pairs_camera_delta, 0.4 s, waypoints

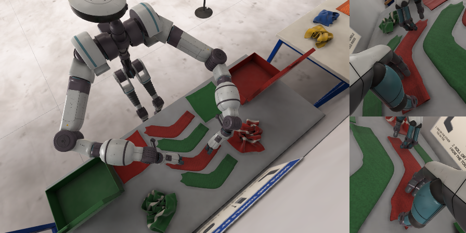R -11 297 1120, 8 42 90, 99 7 -11, 55, tips 21 20 153, 30 95 155, 6 96 154. L 259 200 1143, 8 42 90, 67 -70 26, 55, tips 22 -20 153, 30 -96 155, 6 -96 154. Base. Camera 1988, -7 -42 -90

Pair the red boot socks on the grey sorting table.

R: position x=+1 y=+5 z=+9 grip=+1 thumb thumb_x=+0 thumb_y=-1 thumb_z=+0 index index_x=+0 index_y=+0 index_z=+0 middle middle_x=+0 middle_y=+0 middle_z=+0 | L: position x=+1 y=+5 z=+10 thumb thumb_x=+0 thumb_y=+1 thumb_z=+0 index index_x=+0 index_y=+0 index_z=+0 middle middle_x=+0 middle_y=+0 middle_z=+0 | base forward=+0 left=+0 turn_left=+0.0
